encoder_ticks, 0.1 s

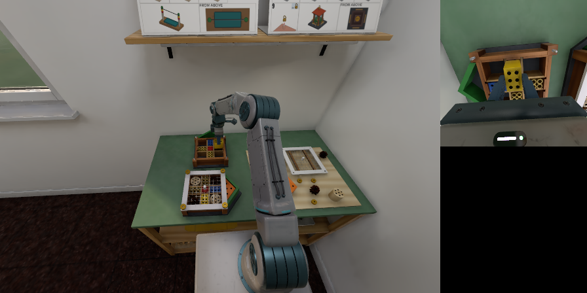R joints 2 52 19 75 -18 56 -68, 676 105 131, 0 0 -100, -100 2 0, 32. Torso joints 559. Base. Camera 4 145 772, 69 -5 -72, -7 -100 0
2067,2635,2270,2900,1840,2690,1277,32,559,0,0,2048

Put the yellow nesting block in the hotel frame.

2067,2646,2268,2903,1839,2676,1277,22,559,0,0,2048
